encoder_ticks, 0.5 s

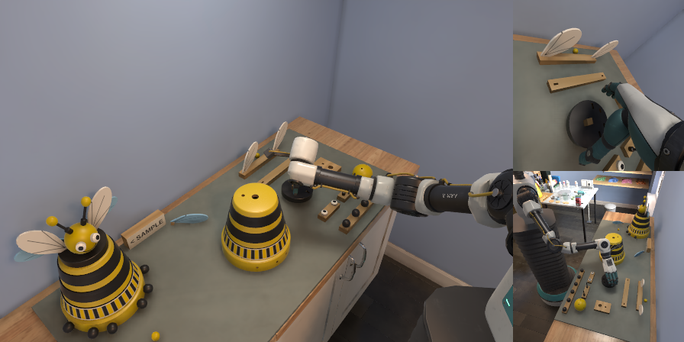R joints 16 46 73 7 -86 77, 398 -659 89, 0 0 -100, 1 -100 0, 96, tips 15 -24 116, 21 118 117, 4 119 118, -12 119 114, -28 116 93. Torso joints 443. Base. Camera 435 333 928, 7 -77 -63, -100 -9 -1
2228,2569,2882,2132,1074,2929,96,15,-24,116,21,118,117,4,119,118,-12,119,114,-28,116,93,443,0,0,2048

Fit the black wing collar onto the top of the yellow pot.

2224,2542,2833,2107,1129,2930,96,15,-25,116,22,118,117,4,118,118,-12,119,115,-28,116,94,443,0,0,2048
